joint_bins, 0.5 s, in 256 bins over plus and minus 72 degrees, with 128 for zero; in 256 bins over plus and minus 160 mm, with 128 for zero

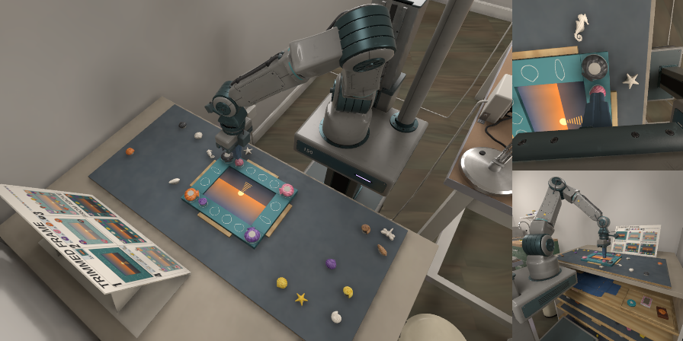R joints -24 33 -72 129 44 49 13, 366 -210 73, 1 0 -100, -100 1 -1, 0. Torso joints 495. Base. Camera 817 228 864, -45 -37 -82, -59 81 -4

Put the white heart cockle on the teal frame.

155 135 132 112 128 139 123 105 128 128 128 128
